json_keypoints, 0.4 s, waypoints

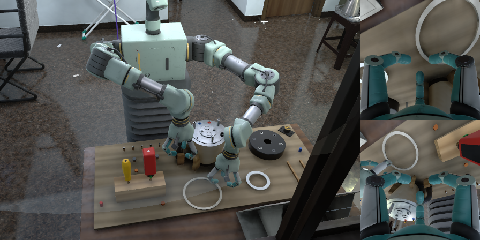R 512 56 188, 5 5 -100, -80 -60 -7, 40, tips 0 -28 133, 24 14 132, -24 14 132. L 560 214 55, 1 -9 -100, 18 -98 9, 40, tips 0 28 133, 24 -14 133, -24 -14 133. Base. Camera 1312 -103 1046, -75 14 -65, 16 99 3
{"right": {"points": [506.4, 49.8, 307.5, 536.0, 73.9, 189.9, 488.5, 38.0, 185.8], "thumb": [0.0, -28.3, 132.8], "index": [23.8, 14.0, 132.4], "middle": [-23.8, 14.0, 132.4]}, "left": {"points": [558.2, 224.2, 174.5, 564.9, 184.6, 57.6, 554.3, 243.3, 52.4], "thumb": [0.0, 28.1, 132.6], "index": [24.1, -14.1, 132.5], "middle": [-24.0, -14.1, 132.5]}, "base": [0.0, 0.0, 0.000]}

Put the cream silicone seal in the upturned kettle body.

{"right": {"points": [512.0, 61.7, 174.3, 538.9, 91.5, 57.3, 499.1, 47.0, 52.1], "thumb": [0.0, -28.2, 132.9], "index": [24.0, 14.2, 132.5], "middle": [-24.0, 14.2, 132.5]}, "left": {"points": [557.6, 222.9, 175.9, 564.2, 183.2, 58.9, 553.5, 242.0, 53.8], "thumb": [0.0, 27.5, 132.6], "index": [24.4, -14.2, 132.7], "middle": [-24.3, -14.2, 132.7]}, "base": [0.0, -0.1, -0.001]}
